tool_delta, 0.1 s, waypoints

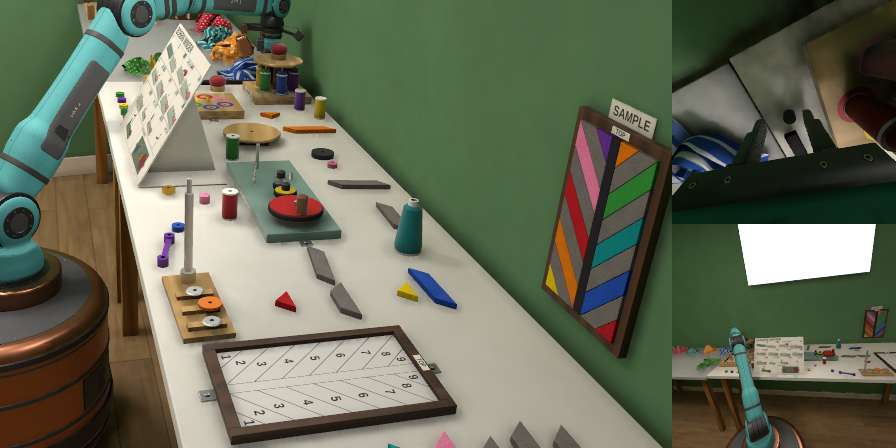R -153 662 2574, 0 100 0, 12 0 -99, 51. Base. Camera 690, 3 41 91, 100 -8 0

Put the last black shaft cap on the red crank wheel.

R499500508500500501500 B500500500
